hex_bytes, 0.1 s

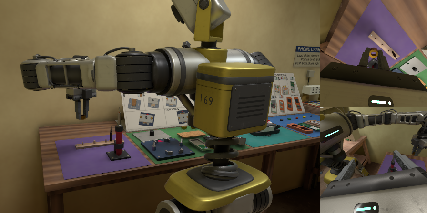R 52 126 1027, -59 23 -78, -81 -8 59, 110. L -301 309 1039, 0 100 0, 59 0 81, 24. Base. Camera 452, 1 24 97, 100 -5 0

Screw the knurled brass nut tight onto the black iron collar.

80080080080080080000072E824742803801728FFE800800800
